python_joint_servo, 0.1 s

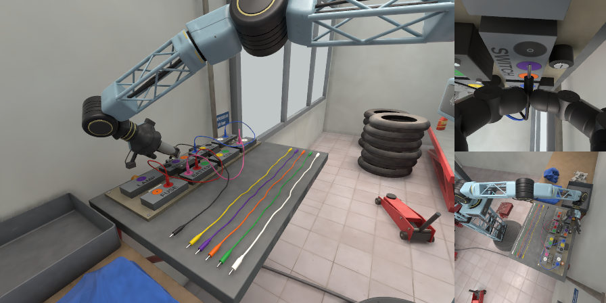R joints 2 82 34 45 -76 93 45, 909 -49 74, -15 -73 -67, 98 -20 0, 2, tips 0 -15 158, 30 95 176, 0 10 160, -30 95 176. Torso joints 634. Base. Camera 416 526 378, 39 -84 -39, -91 -40 -5
arm.servo_j([0.040, 1.436, 0.586, 0.791, -1.326, 1.630, 0.790])
arm.gripper.move(0.002)
arm.move_thumb(0.000, -0.015, 0.158)
arm.move_index(0.030, 0.095, 0.176)
arm.move_middle(0.000, 0.010, 0.160)
arm.move_ring(-0.030, 0.095, 0.176)
torso.move(0.634)
base.move(0.000, 0.000, 0.000)

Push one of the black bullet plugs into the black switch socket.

arm.servo_j([0.029, 1.450, 0.584, 0.771, -1.325, 1.631, 0.787])
arm.gripper.move(0.000)
arm.move_thumb(0.000, -0.004, 0.151)
arm.move_index(0.030, 0.094, 0.176)
arm.move_middle(0.000, -0.009, 0.147)
